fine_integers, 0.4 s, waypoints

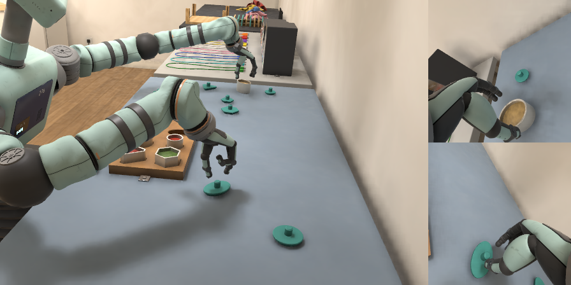R 663 -183 50, 0 0 -100, 86 52 0, 17, tips 13 19 105, 13 60 105, 6 37 63. L 704 555 65, -1 -1 -100, -77 -64 2, 60, tips 13 -3 104, 18 -76 105, 4 -76 105. Base. Camera 702 -926 463, -6 90 -42, 99 9 5
66308,-18273,4961,15434,27346,-19,1656,1281,1895,10474,1291,5969,10541,565,3653,6285,70408,55471,6482,28263,-13344,-78,6029,1283,-288,10429,1788,-7581,10531,352,-7572,10507,0,0,0

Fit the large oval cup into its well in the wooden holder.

66347,-18450,4940,15436,27351,-3,1667,1293,1893,10475,1334,5961,10576,564,3654,6296,70424,55035,6396,28287,-13395,-81,6041,1222,-295,10396,1783,-7563,10532,308,-7599,10508,-5,-3,-2
